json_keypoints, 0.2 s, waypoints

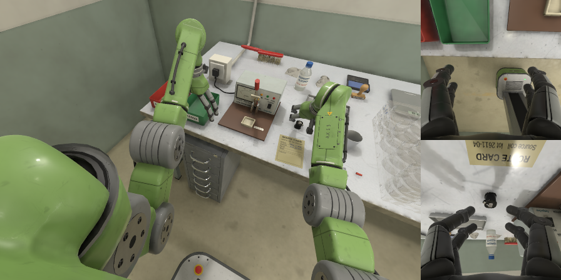R 783 -52 73, 56 10 -82, -17 99 0, 55, tips 18 -35 146, 18 35 146, -18 35 146, -18 -35 146. L 545 327 151, 0 0 -100, 0 -100 0, 126, tips 18 74 147, 18 -74 147, -18 -74 147, -18 74 147. Camera 102 37 607, 56 29 -77, 46 -89 0
{"right": {"points": [715.6, -64.2, 172.0, 789.4, -89.3, 73.4, 776.6, -15.7, 73.3], "thumb": [18.4, -35.3, 146.1], "index": [18.4, 35.5, 146.2], "middle": [-18.4, 35.5, 146.2], "ring": [-18.4, -35.4, 146.2]}, "left": {"points": [545.3, 327.4, 270.8, 545.0, 254.4, 150.7, 545.1, 400.5, 150.8], "thumb": [18.4, 74.0, 146.6], "index": [18.4, -74.1, 146.5], "middle": [-18.4, -74.1, 146.5], "ring": [-18.4, 74.1, 146.5]}}

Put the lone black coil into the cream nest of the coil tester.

{"right": {"points": [719.9, -61.9, 161.9, 793.3, -84.2, 63.4, 781.5, -16.2, 63.3], "thumb": [18.4, -33.3, 146.1], "index": [18.4, 33.4, 146.2], "middle": [-18.4, 33.4, 146.2], "ring": [-18.4, -33.4, 146.2]}, "left": {"points": [545.6, 326.8, 271.5, 545.4, 253.8, 151.4, 545.5, 399.9, 151.6]}}
